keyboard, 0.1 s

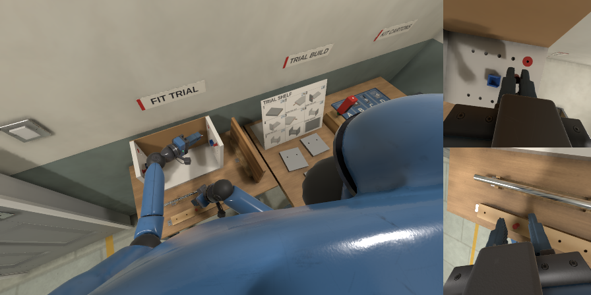R -108 792 186, -50 86 6, 62 31 72, 36. L -116 683 457, 68 22 70, 21 -97 10, 10. Base. Camera 891, 0 87 50, 100 0 0

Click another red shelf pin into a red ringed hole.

R> a3 f6 s6 i2 q1 l3 L> d3 r3 w10 i1 l3 x10
